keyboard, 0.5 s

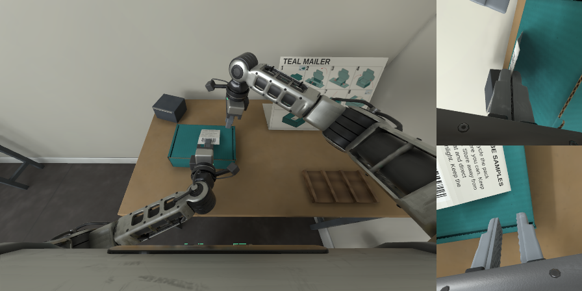R 39 405 390, -13 99 0, 1 0 100, 19. L -35 415 300, 3 27 96, -1 96 -27, 0. Base. Head 0 55. Camera 534, 0 82 57, 100 0 0

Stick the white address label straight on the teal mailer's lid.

R> a71 f30 s14 e1 L> f22 s5 x1
